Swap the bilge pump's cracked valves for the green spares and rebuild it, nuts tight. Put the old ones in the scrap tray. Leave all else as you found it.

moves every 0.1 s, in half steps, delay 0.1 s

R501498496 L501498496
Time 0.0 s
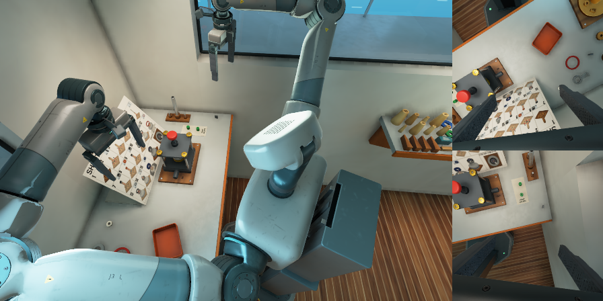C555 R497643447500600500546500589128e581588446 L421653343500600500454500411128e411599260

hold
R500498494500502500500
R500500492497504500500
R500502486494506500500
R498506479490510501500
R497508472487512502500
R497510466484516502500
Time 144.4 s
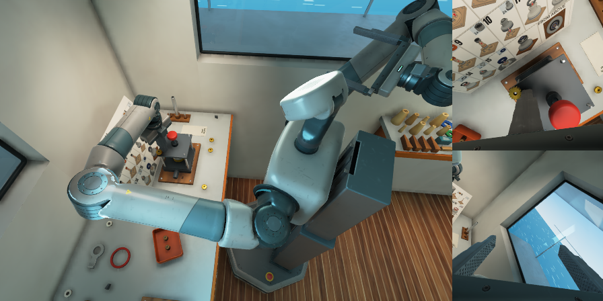C555 R585598404429507570548433557128e656590437 L433703387499600502552499586000e422626302

L449500455
L439500485
L441500517
L445500541
L476500555
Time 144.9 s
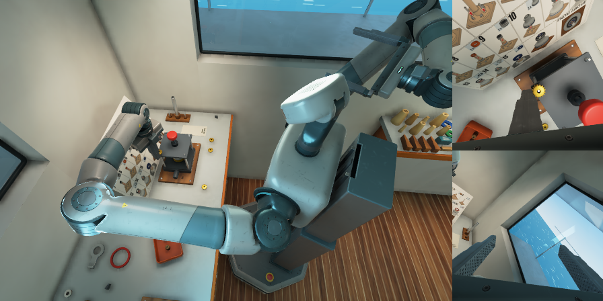C555 R583597403429508570548433557128e655590438 L423703381501600499550500586000e422627297

L505500558
L536500552
L561500535
L571500505
L571500474
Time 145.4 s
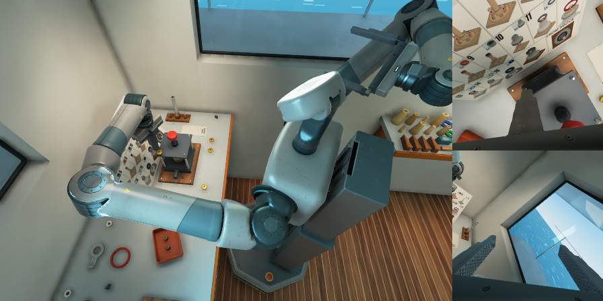C555 R583597405429508570548433557128e655590438 L424703391498600501550500586000e422627304

L551500446
L514500438
L478500439e497496452
L453500448
L440500478
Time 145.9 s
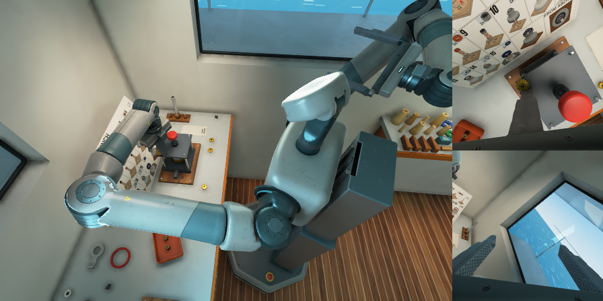C555 R585597403429508570548433557128e655590438 L431704381501600500551499586000e422626297

L436500508
L445500536
L466500554
L482500552
L492500551
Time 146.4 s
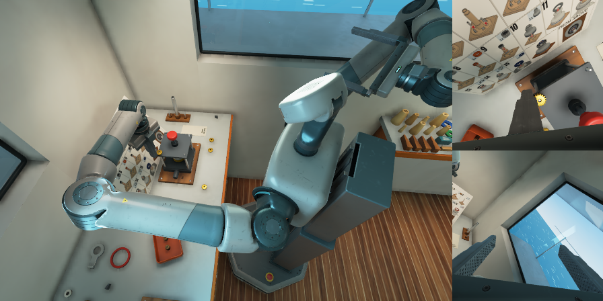C555 R583597403429508570548433557128e655590438 L420704383500600499550501586000e422627300

L500500537
hold
hold
hold
hold
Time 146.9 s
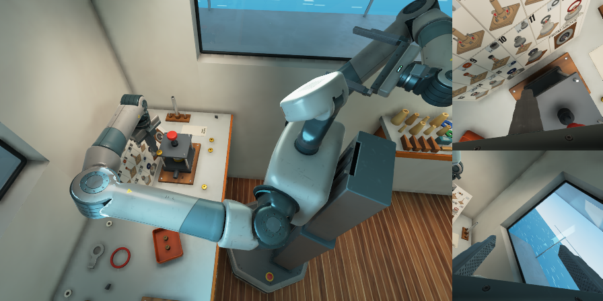C555 R584597404429508570548433557128e655590438 L420704389500600500551500586000e422628304

hold
L501498499500500500536
hold
hold
hold
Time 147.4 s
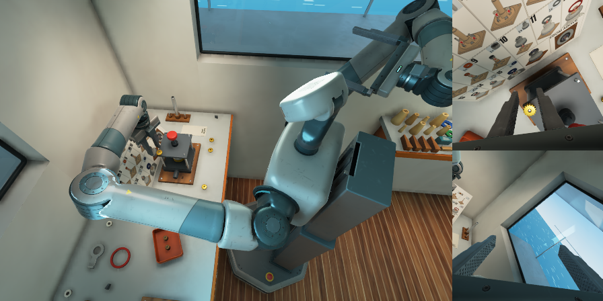C555 R584597404429508570548433557128e655590438 L420704389500600500550500586036e422628304

L504498496
L517498489
L532498479
L538498476
L537498477
L525498483
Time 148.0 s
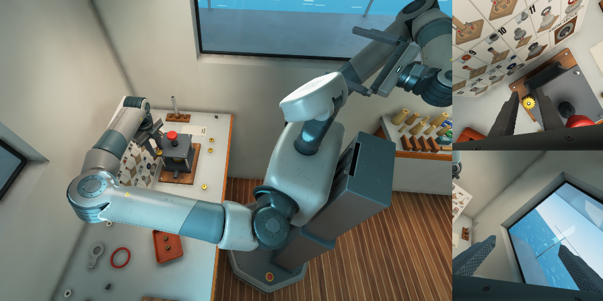C555 R584597404429508570548433557128e655590438 L425704386500600500550500586036e422627301

hold
hold
hold
L501498499500500500464
hold
hold
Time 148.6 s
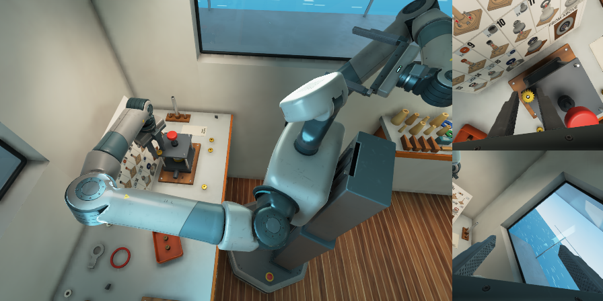C555 R584597404429508570548433557128e655590438 L427704385500600500550500586036e422627300

hold
L501498499500508500500
L501498499500546500500
L501498499500592500500
L501498499500628500500e496516499
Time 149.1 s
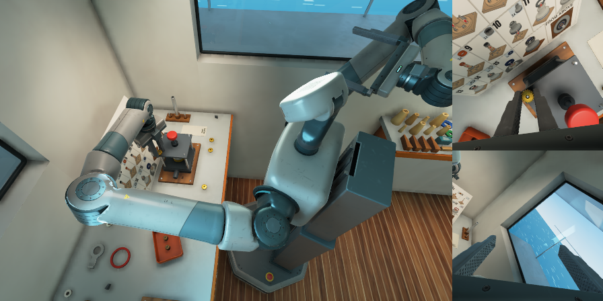C555 R584597404429508570548433557128e655590438 L427704385500600500559500580024e422627300

L501498499500648500500
L501498499500654500500
L500498497500654500500
L500498497500640500500
L500498497500622500500
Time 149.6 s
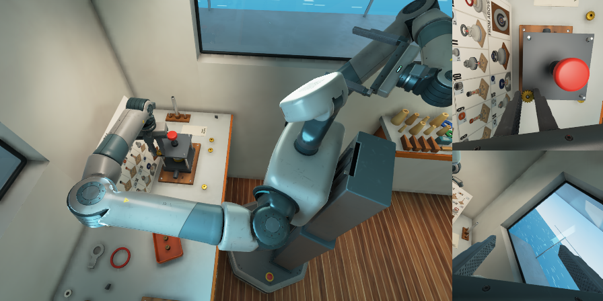C555 R584597404429508570548433557128e655590438 L427704385500600500599500488024e421632300

L501498499500608500500
L501498499500490500500
hold
hold
hold
